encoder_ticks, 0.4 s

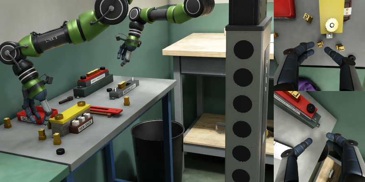R joints 16 1 86 26 -88 25, 542 -296 111, 56 -9 -82, 50 -75 43, 37, tips 0 -28 145, 12 27 147, -12 26 146. L joints 27 24 51 -13 -106 -41, 491 424 77, 11 -18 -98, -98 17 -14, 26, tips 0 22 145, 12 -21 147, -12 -21 146. Torso joints 833. Base. Camera -311 1343 519, 41 -86 -30, -91 -41 -6
2235,2061,3026,2338,1049,2335,37,0,-28,145,12,27,147,-12,26,146,2355,2323,2633,1897,843,1581,26,0,22,145,12,-21,147,-12,-21,146,833,0,0,2048

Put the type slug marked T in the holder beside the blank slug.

2235,2061,3025,2338,1049,2335,37,0,-28,146,12,27,147,-12,26,146,2350,2318,2640,1900,842,1589,26,0,22,145,12,-22,147,-12,-22,147,833,0,0,2048
